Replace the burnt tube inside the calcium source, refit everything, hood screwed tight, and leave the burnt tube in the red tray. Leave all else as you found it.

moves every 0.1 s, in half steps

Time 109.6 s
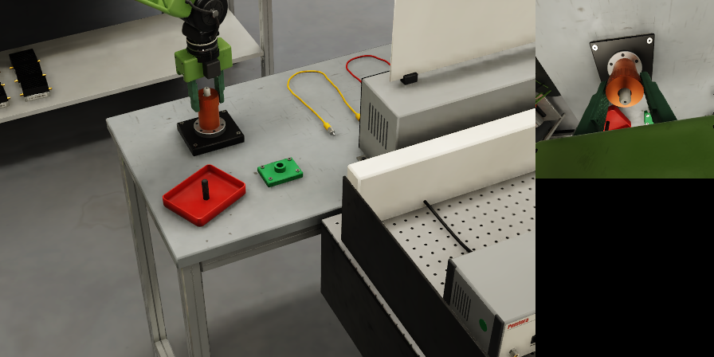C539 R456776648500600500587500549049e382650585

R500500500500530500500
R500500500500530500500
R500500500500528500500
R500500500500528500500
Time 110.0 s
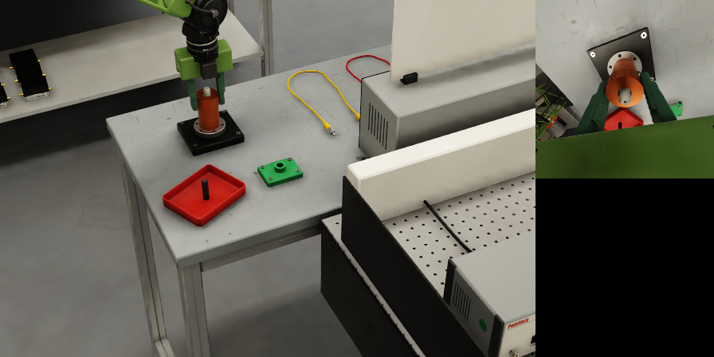C539 R456776648500600500595500531049e382650585

R500500500500530500500
R500500500500530500500
R500500500500530500500
R500500500500532500500
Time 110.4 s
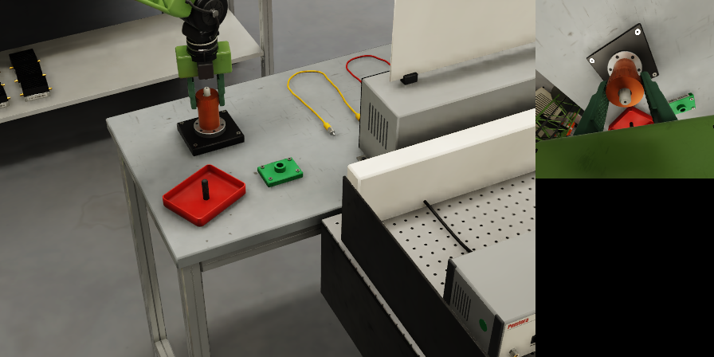C539 R456776648500600500599500512050e382650585

R500500500500498500500
hold
hold
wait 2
R500500500500504500500
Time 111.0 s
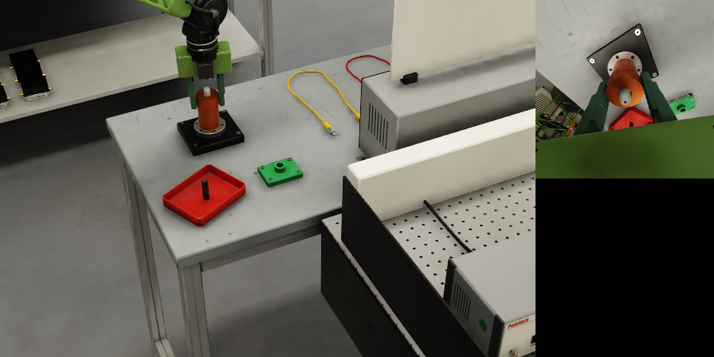C539 R456776648500600500599500515049e382650585

R500500500500508500500
R500500500500510500500
R501500498500510500500
hold
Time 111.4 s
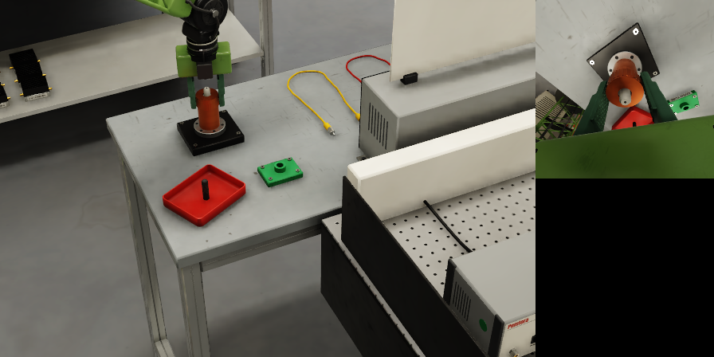C539 R456776648500600500599500510049e382650585

R500500500500504500500
hold
hold
R501500498500502500521
R501498498
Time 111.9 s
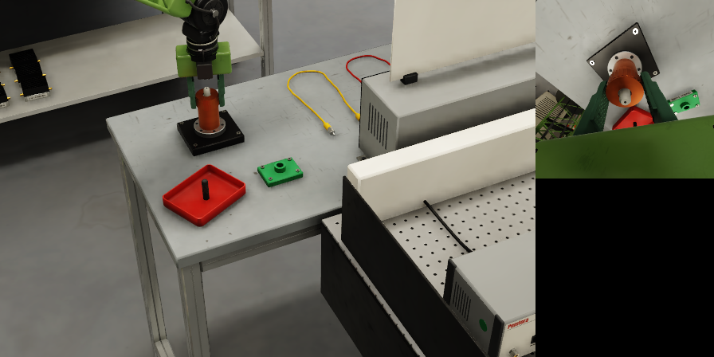C539 R456776648500600500600500509054e382650585

hold
R500494500
R499484502
R497468500
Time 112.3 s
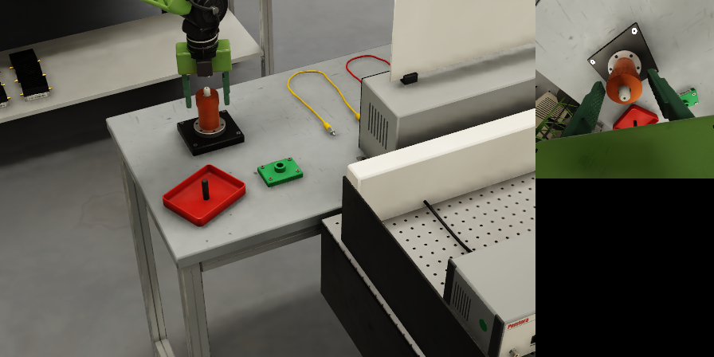C539 R456774648500600500600500508071e382649585

R498448499
R497432495
R486420488500498500500
R477416481
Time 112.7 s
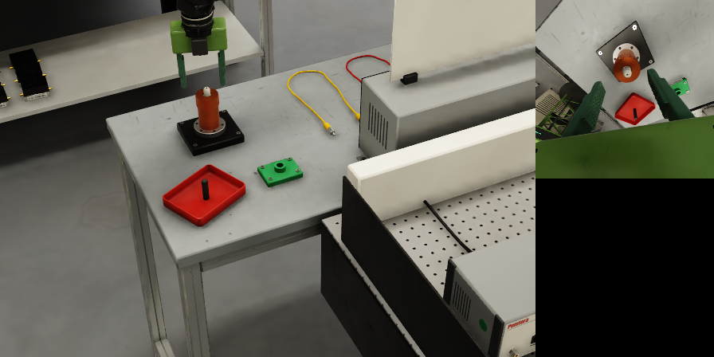C539 R454759646500600500600500509071e377643581

R473426477500498500500
R478444479500498500500
R485466487
R491480492
